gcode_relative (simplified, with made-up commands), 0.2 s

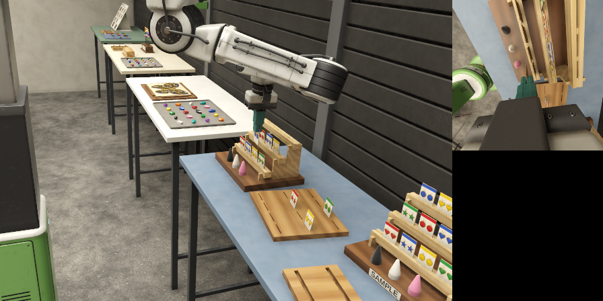R 658 184 195, 0 6 -100, 100 -9 0, 1. Base. Camera 50 -1043 671, 35 86 -38, 93 -36 5

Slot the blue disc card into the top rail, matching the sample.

G91 G1 X23.4 Y36.9 Z18.7 A0.7 B-0.1 C0.9 S0.0
